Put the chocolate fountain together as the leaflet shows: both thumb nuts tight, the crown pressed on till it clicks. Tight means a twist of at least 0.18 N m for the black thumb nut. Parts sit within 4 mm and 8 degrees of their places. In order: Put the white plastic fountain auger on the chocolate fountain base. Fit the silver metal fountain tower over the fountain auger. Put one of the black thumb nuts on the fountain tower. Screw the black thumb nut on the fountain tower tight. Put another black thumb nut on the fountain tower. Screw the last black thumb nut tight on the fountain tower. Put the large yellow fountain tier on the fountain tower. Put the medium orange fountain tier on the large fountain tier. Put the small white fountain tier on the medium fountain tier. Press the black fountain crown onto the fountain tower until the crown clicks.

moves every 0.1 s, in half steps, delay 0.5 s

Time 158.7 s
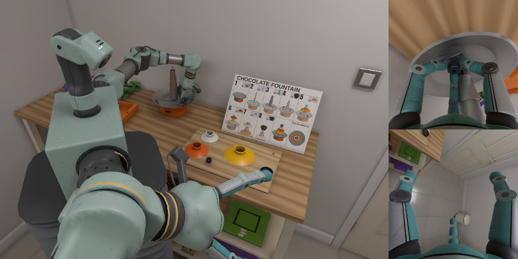C536 R518593319569557544569464438142t500418647i571541647m429541647e444607255 L486681573476596511469503405025t500522646i513486643m482491644e438608538

L497498499478596510500t500501500i498503501
L498498501471624514500t500499499i500501500m500499500
L498498501469632515500t500490496i490506495m511506496
L498498501469628515500t500481491i480512487m521512489
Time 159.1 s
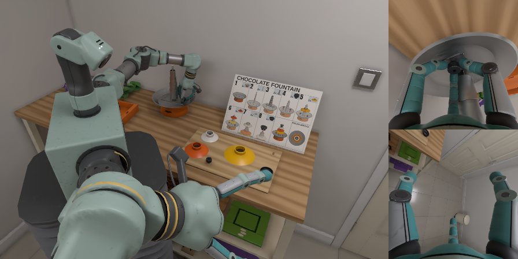C536 R518593319569557544569464438142t500418647i571541647m429541647e444607255 L486681572476597510466501406027t500520647i517489646m480489646e438608538

L497496499473616513500t500476487i475515482m526515484
L498496501480580509500t500478488i477515484m521512487e504498500
Lm519511488
Li478515485m519511489
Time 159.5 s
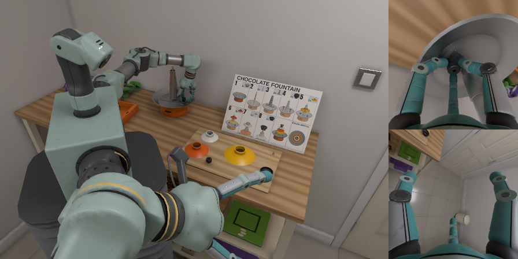C536 R518593319569557544569464438142t500418647i571541647m429541647e444607255 L487681572476597510418486445025t500519646i516490646m480488646e437611538

hold
hold
L498494501502492499500t500484492i484512490m514508493
L498494501505478497500t500494498i494504497m505503498
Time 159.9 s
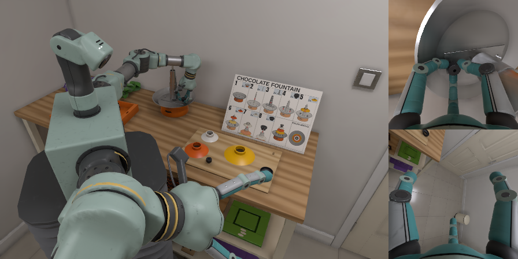C536 R518593319569557544569464438142t500418647i571541647m429541647e444607255 L486681572476597510403477497019t500518646i515490645m485491643e437611538

L498494501515440494500t500501500i500499500m499500500
L498496501525404491500t500502500i501499500m498499500
L499496498532376487500t500503499i501498499m497499500
L499496498533368486500m497499500
L499496498531372485500i500499499
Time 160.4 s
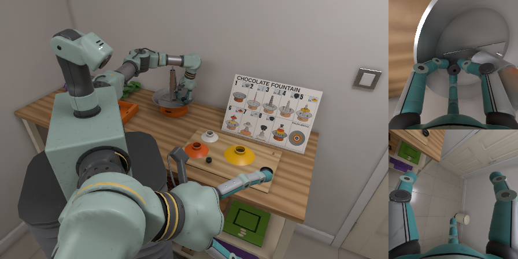C536 R518593319569557544569464438142t500418647i571541647m429541647e444607255 L486681572476597510403477496020t500518646i515491645m485491644e437611538

L499498498527384487500m500501500
L497498499520420491500t500503500i502499501m500501501
Lt500503501m499500502
Li503499501m498499502
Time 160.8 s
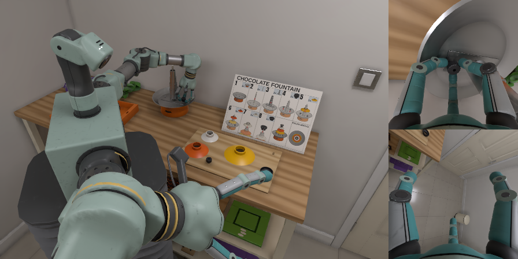C536 R518593319569557544569464438142t500418647i571541647m429541647e444607255 L486681572476597510419486443026t500521646i518489645m482489644e437609538

Li502500501m498498502
Li502500501
hold
hold
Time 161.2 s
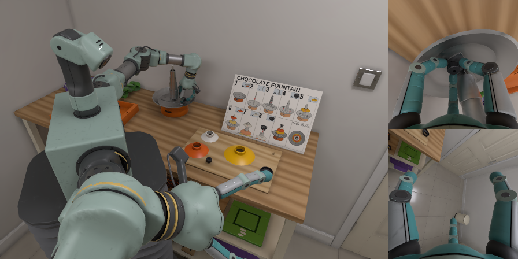C536 R518593319569557544569464438142t500418647i571541647m429541647e444607255 L486681572476597510467502406029t500523646i519488645m481490644e438608538

Lm499500500
L497498499
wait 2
L497498499497506499500t500495500i496502500m504502500
L497498499494520501500
L497498499485558506500t500494500i496503500m504503500
L499498498476596511500t500495500i496503500m505503500
L498498501471624514500t500496498i495503498m505503498
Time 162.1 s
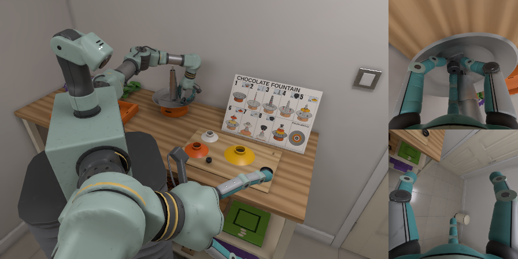C536 R518593319569557544569464438142t500418647i571541647m429541647e444607255 L486681572476596511469503405034t500525647i521488647m479488647e438608538

L498498501468632513500t500489494i486508492m513507492
L498496501468628513500t500484491i480512487m519510488e500506500
L497496499473616513500t500486493i483511490m516508491
L499494498482580508500t500485492i483512489m516508491
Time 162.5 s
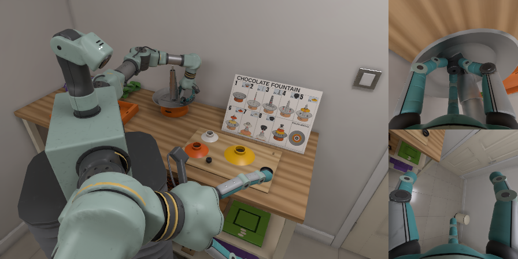C536 R518593319569557544569464438142t500418647i571541647m429541647e444607255 L486681572476597510444495417024t500520647i518490647m483490647e437609538

L499494498491542505500t500484492i482513488m517508490
hold
Lt500485493i483512490m516507492
Lt500483492i481514488m517508491
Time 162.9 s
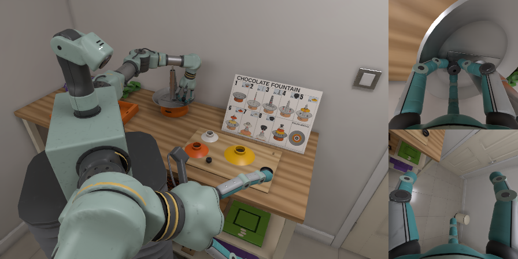C536 R518593319569557544569464438142t500418647i571541647m429541647e444607255 L486681573476597510404479479020t500518646i516490646m485492645e437611538

L497494499500498500500t500487494i485511491m513506493
L497494499502492499500t500496498i495504498m505502498
L497494499504478498500t500501500i501500500m499500500
L497494499513442495500t500502500i502499500m498499500
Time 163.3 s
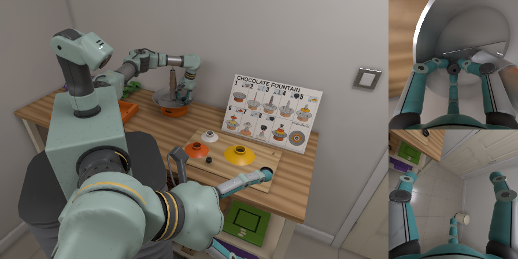C536 R518593319569557544569464438142t500418647i571541647m429541647e444607255 L486681572477597511403477498020t500518646i516490646m485492645e437612538

L497496499522404490500t500503500i502498500m497499500
L499496498530378488500t500503499i501498499
L499496498533368484500m498499500
L499498498532372487500t500502500i501499500
L497498499529384486500t500502501i502500501m498498501
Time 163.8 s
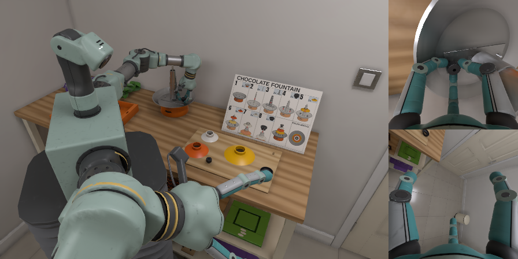C536 R518593319569557544569464438142t500418647i571541647m429541647e444607255 L486681573476597510404478485024t500520647i519489647m484491645e437611538

L499498498520420491500m498498502
Lm498498501
Li501500500m498499501
Lm499499500
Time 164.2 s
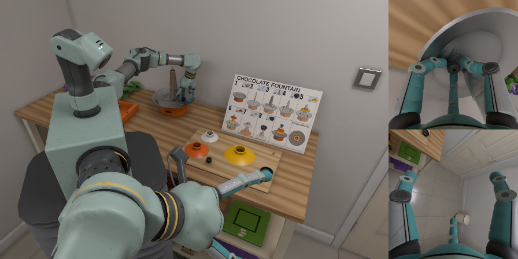C536 R518593319569557544569464438142t500418647i571541647m429541647e444607255 L486681573476597510439493421029t500523646i519488646m481490645e437610538

hold
Lt500495500i496502500m504502500
L497496499498508501500
L497496499494520501500t500494500i495503500
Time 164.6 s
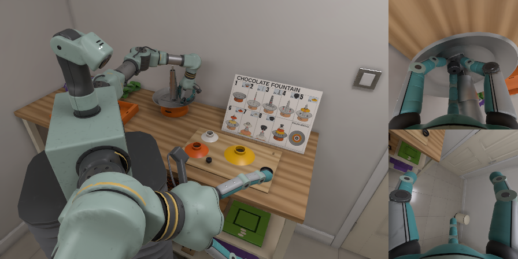C536 R518593319569557544569464438142t500418647i571541647m429541647e444607255 L486681573476597510470503405033t500525647i521488647m479488646e438609538

L497498499485558506500t500499500i495503500m504503500
L497498499476596511500t500495498i495503498m505503498e502504499
L497498499471624514500t500488494i487508492m513507493
L497498499468632513500t500483491i481512487m519510488
L497496499468628513500t500485492i484512489m516508490
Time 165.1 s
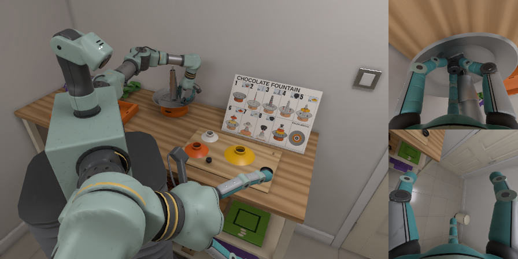C536 R518593319569557544569464438142t500418647i571541647m429541647e444607255 L486681572476597510466502406025t500521647i518489647m482490647e438609538

L497494499473616513500t500487494i487510492m513506493
L497494499481580511500t500489495i488510493m511505495
Lt500488495i486511492m511506495
L497494499496514502500t500488494
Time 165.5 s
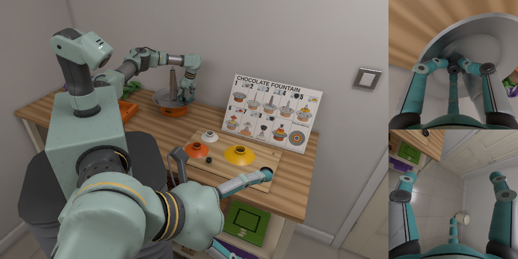C536 R518593319569557544569464438142t500418647i571541647m429541647e444607255 L486681572476597510418486445020t500519646i515490646m485492645e437610538

Lt500486493i484512490m514507493
Lt500484492i482513489m515508492
L497494499500498500500t500487494i486511492m512506494
L497494499502492499500t500496498i495504497m504502498
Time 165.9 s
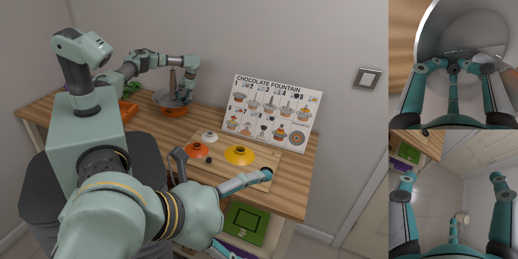C536 R518593319569557544569464438142t500418647i571541647m429541647e444607255 L486681573476597510403476497020t500519646i516490646m486492644e437612538

L497494499505478497500t500501500i501500500m499500500
L497496499515442494500t500502500i502499500m498499500
L497496499522404490500t500503500i502498500m497499500
L499496498530376488500t500504500i502498500m497499500
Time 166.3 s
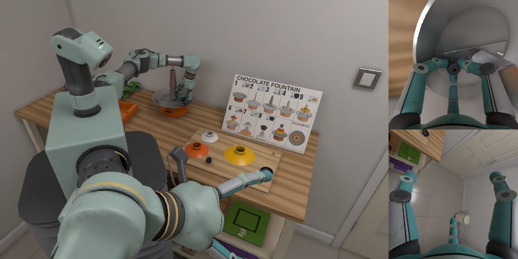C536 R518593319569557544569464438142t500418647i571541647m429541647e444607255 L486681573477597510403477498020t500519646i516490646m486492644e437612538

Re505498502 L499498498531366485500i501499499e510482497
L499498498531370485500
L499498498529384486500t500501500i501500500m498499501
L499496498520422491500m498498502
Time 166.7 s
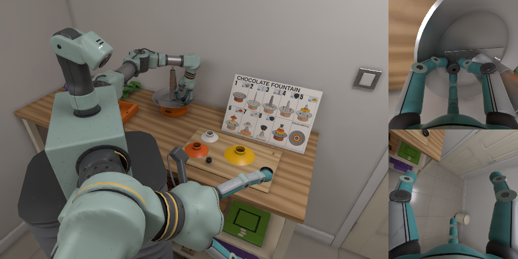C536 R518593319569557544569464438142t500418647i571541647m429541647e444607255 L486681573477597511407481470026t500521647i519489647m484490645e437611538

L498496496510460497500m497498502
L497496499
Li501500500
hold
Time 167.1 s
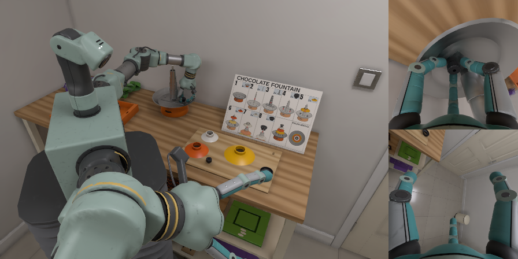C536 R518593319569557544569464438142t500418647i571541647m429541647e444607255 L486681573476597510453498412030t500524647i520488646m481490645e438609538

Lt500496500i497502500m504502500
L497498499500508500500t500495500m505503500
L497498499496520500500t500495500i496502500
L497498499487558505500t500495500i496502500m504503500
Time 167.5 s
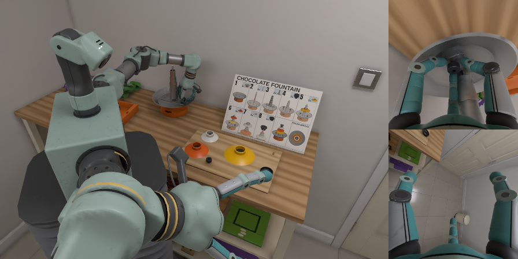C536 R518593319569557544569464438142t500418647i571541647m429541647e444607255 L486681573476597510470502405033t500525647i521488646m479488647e438608538

L497498499476596511500t500500499i496502500
L499498498469624515500t500496498i497502498m504502498
L497498499467632516500t500489495i489507494m513506493
L499498498468628513500t500484493i483512490m519509489
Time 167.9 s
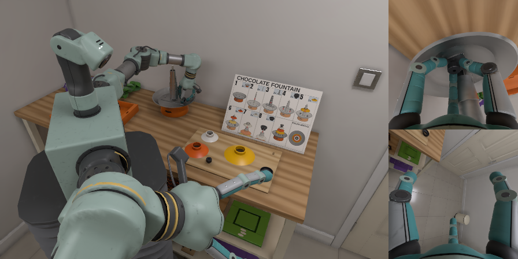C536 R518593319569557544569464438142t500418647i571541647m429541647e444607255 L486681573476597511466502406025t500521647i518489646m483490647e438608538

L499496498472616511500t500483492i483513489m519509489
L499496498482580508500
hold
L496494497496514502500t500485493m517508491
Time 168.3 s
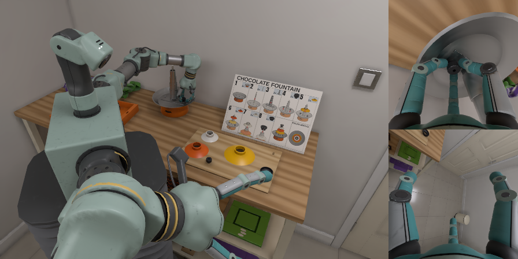C536 R518593319569557544569464438142t500418647i571541647m429541647e444607255 L486681573476597510418485445022t500519646i516489646m485492646e437611538

Li483514489
hold
hold
L497494499502492499500t500488495i487511493m513506494
